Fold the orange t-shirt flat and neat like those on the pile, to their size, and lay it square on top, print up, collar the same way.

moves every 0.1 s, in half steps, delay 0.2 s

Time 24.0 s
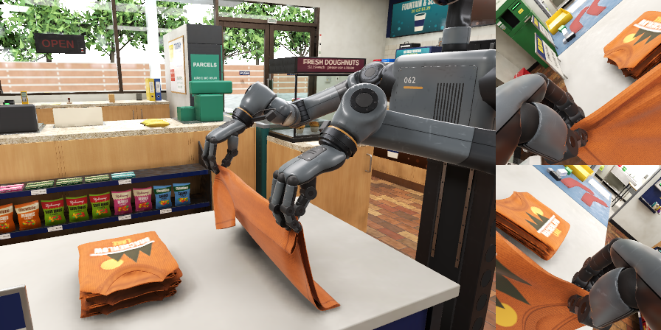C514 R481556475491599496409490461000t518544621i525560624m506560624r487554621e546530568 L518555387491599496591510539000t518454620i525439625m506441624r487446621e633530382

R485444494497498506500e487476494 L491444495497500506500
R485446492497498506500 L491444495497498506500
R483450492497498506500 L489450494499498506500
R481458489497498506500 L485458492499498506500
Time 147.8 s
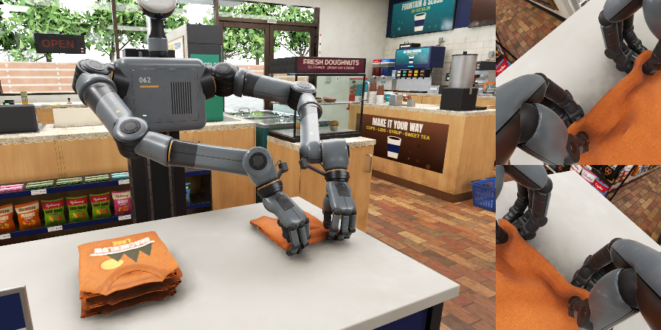C514 R527599447502598518565513425005t518542619i525562623m506564623r486564621e423538480 L555598462484598509478487597005t518459619i525438623m506435623r486436621e549515565

Rt500507498i499491498m500495499 L502502502t501491497i499509498m500505499r500503500
R496504499500502500500t501508497i499490497r500497500 L501504504500500498500m500505499
Rt501512495i499488496m500494498 Lt501487495i499511496m500506498
R496504499498500500500t501515493i499486495m500493497r500498500 L501502504498500500500t502482492i499514494m500508497r500502500
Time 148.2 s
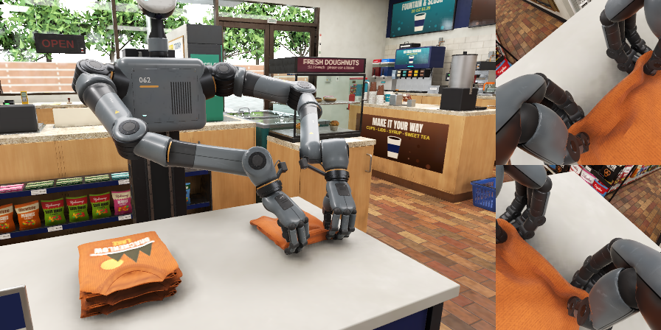C514 R527599447503598517565512425004t518542620i525562624m506563624r486560621e422538480 L555598463485598508478488597004t518459620i525439624m506438624r486441621e549514565

R496504499t502518491i499484494m500492497 Lt502480491i499516494m500508497
Rt502521490i499482493m500492497 L502504502t502478490i499517494m500509497
R496504499m500491497r500499500 L502504502t502478489r500501500
Rt502521490i498481493 Lt502477489i498519493m500510497r500501500
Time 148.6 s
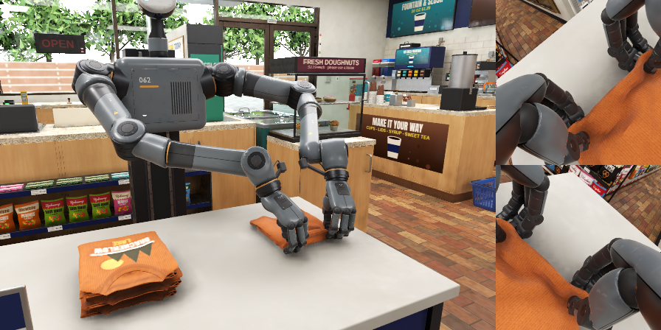C514 R526599447503599517565511425003t519542620i525562624m506562624r486558621e421539480 L555598463485599507478489597003t519458620i525439624m506439624r486442621e549514566

R496504499t502522489r500498500 Lm500510496r500502500
Ri498480493m500490496 L502504502i498520492m500510496
Rr500498500 Lt503476488m500510496r500502500
Rt502523489i498480492r500498500
Ri498479492m500490496
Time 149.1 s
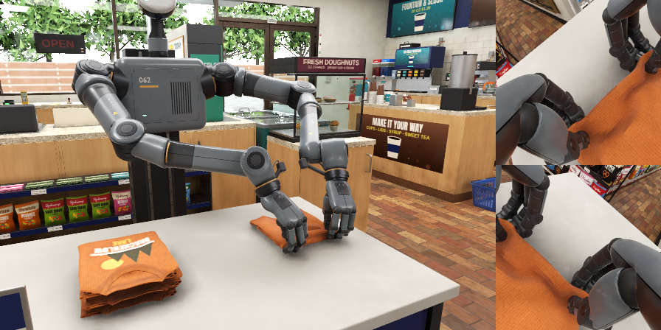C514 R526599447503599517565511425003t519543620i525562625m506561624r487557621e421539480 L555598463485599507478490597002t519458621i525439624m506439624r487444621e549514566

Li498521492m500511496
Rr500498499
Rt503524488m500489496
R496506497 Lt503475487m500511495r500501500
R496504497498500500500r500498500 L502504502500500498500i498521491
R496496497i498478491 L501496504
R496488499t503525487m500489495e490500487 L499488504498500500500
R496482499498502500500 L502480502
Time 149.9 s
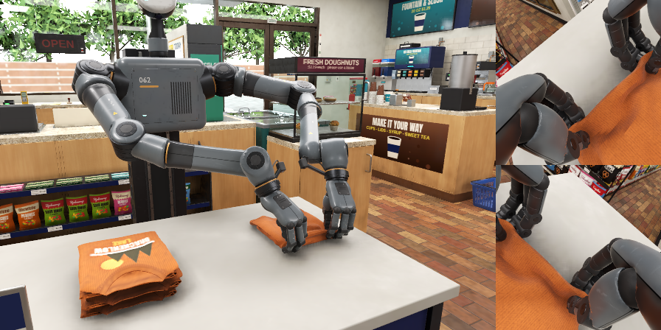C514 R526599447503599516565510425002t519542621i525561625m506561625r487556621e420539480 L555597463485599507478490597001t519458621i525439625m506440625r487446621e549514566

R496478499 L502476502498500498500t503474487
R496470501498500500500 L500468502498500498500
R496466503496500497500 L499464506498498500500
R496464503 L499462506496500499500i498522491m500511495r500501500e504476515
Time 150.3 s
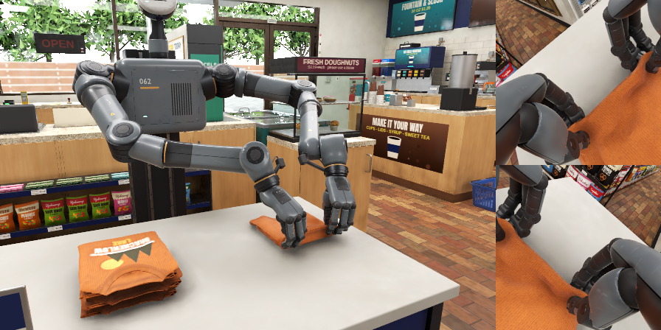C514 R526594447504599515565509424002t519542621i525561625m506560625r487555621e418539477 L555593464486599506479491597001t519458621i525439625m506441625r487446621e550512569

R496462503498500500500 L499462506496500497500e504472515
R496462503498500500500 L499460504
R496466503496500499500 L499464506498500498500
R498478502 L499476504
